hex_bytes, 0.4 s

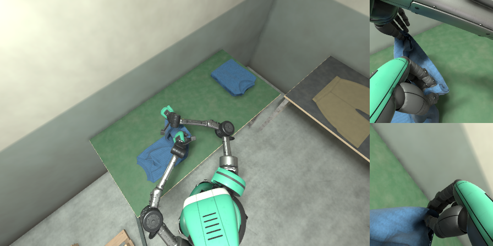R -153 1055 540, 11 94 32, -73 -14 66, 0, tips 14 44 123, 20 57 126, 5 56 125, -12 51 122, -28 53 109. L -24 1054 376, 43 89 18, 46 -5 -88, 0, tips 15 -43 123, 21 -57 126, 3 -55 125, -13 -51 121, -27 -53 109. Base. Camera 1366, -4 91 42, 100 4 0

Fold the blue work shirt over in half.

82180A7F0800800800FF08008008008008008008008008008008008008008008007D17FC7F2800800800FE68008008008008008008008008008008008008008008007F87EB800
